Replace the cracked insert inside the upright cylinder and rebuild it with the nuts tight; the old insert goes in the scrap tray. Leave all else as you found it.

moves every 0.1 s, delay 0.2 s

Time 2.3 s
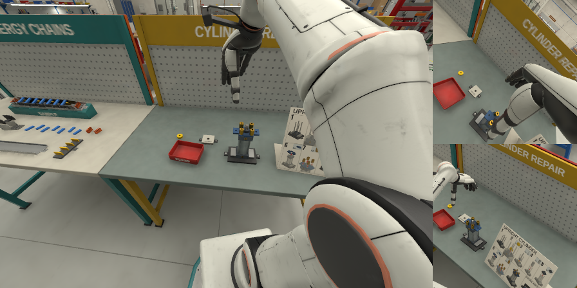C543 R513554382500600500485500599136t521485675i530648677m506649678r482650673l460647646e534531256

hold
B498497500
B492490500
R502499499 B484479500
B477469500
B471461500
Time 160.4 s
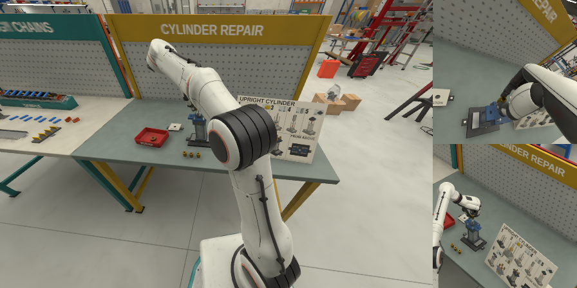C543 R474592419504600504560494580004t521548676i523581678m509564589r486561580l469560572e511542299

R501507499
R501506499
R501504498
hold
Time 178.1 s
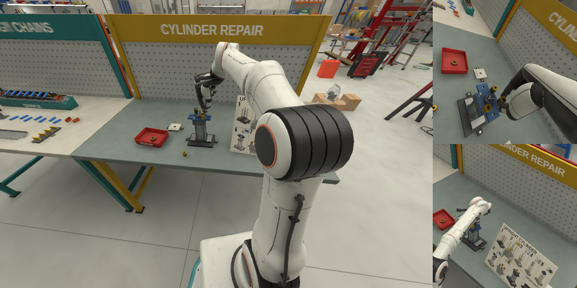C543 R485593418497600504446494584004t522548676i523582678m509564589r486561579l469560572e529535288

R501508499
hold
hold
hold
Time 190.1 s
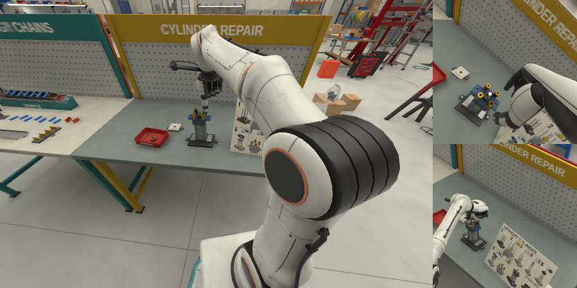C543 R488584407499600503501497600048t522519676i522614678m508562605r486557593l470555584e529532276

R502527498499504499500
R501519498
R501510498
R501502499
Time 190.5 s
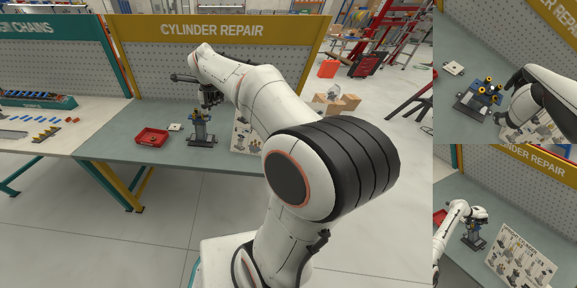C543 R490595406500600501512499599048t521519676i522615678m508562605r486557593l470555584e529532275

hold
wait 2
R502499518
R500499534
R488501528
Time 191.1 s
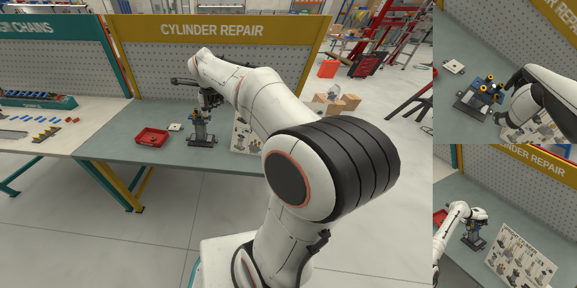C543 R490596409501600502512498599048t521519676i522615678m508562605r486557593l470555584e528532278

R474500511
R465498504
R461499504t514504501
R458498505t521511502
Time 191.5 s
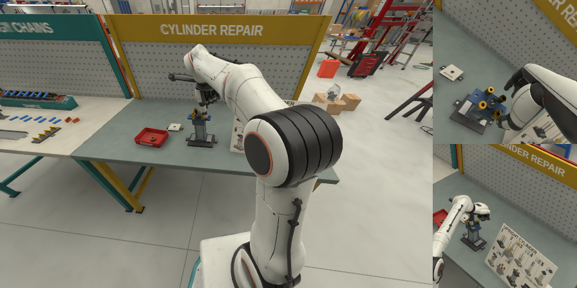C543 R484597417502600500511499599054t505514675i522615678m508562605r486557593l470555584e524534286

R465500501t510510501
R475499482
R487499467t519515502
R511498471t503504500
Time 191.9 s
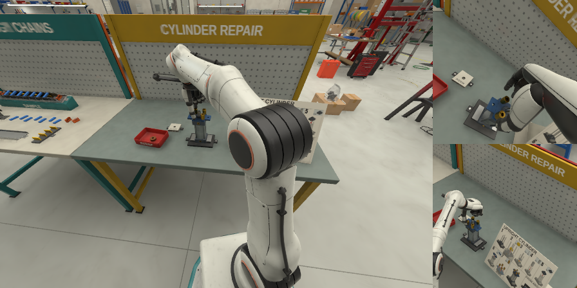C543 R469597417501600501510499599056t517511676i522615678m508562605r486557593l470555584e519537291

R528498487t497499500
R536499495t495497499i499499500
R542500494t496498500i495493500
R539498492i497490500
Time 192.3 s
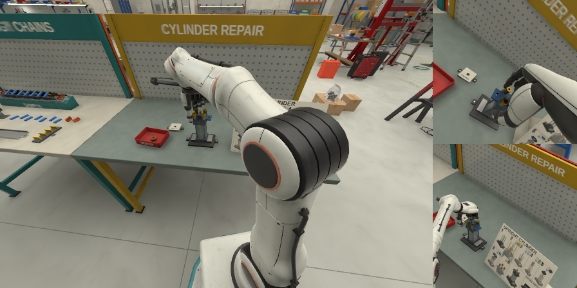C543 R476597408501600502510498599051t523520677i523622678m508562605r486557593l470555584e525533280

R534499498i499497500
R528500516i497490500
R511499532i500491500
R490500528i500499500
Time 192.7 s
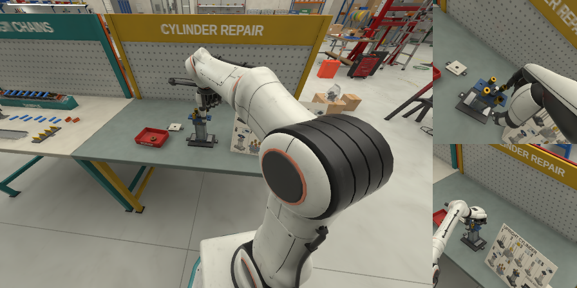C543 R489596409500600502511498599048t521518677i521614678m508562605r486557593l470555584e528532278

R474500511i500501500
R466498503i500502500
R461498504t513504501
R459498506t521512502
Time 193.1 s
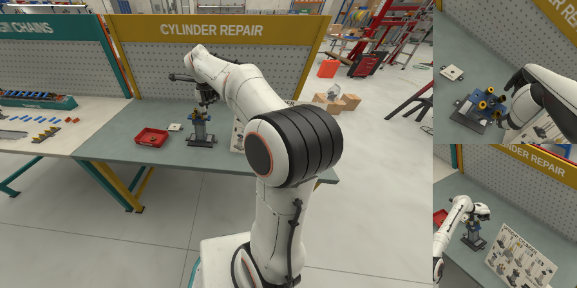C543 R484597417501600500511499599054t506512675i521613678m508562605r486557593l470555584e524534286

R466500501t508508500
R475500482t515509501
R488499467t516515501
R511498472t501504500
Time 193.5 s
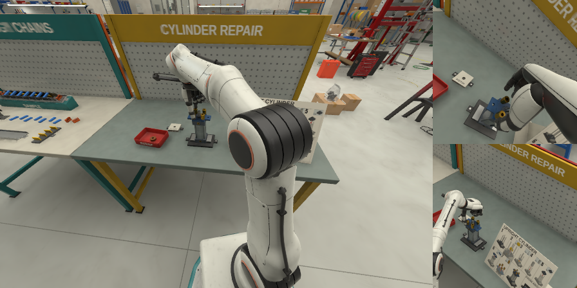C543 R469597417501600501510499599055t519512677i521614678m508562605r486557593l470555584e519537291

R528498486t496499500
R537500494t495497500
R542500494i497492500
R538498493i499491500
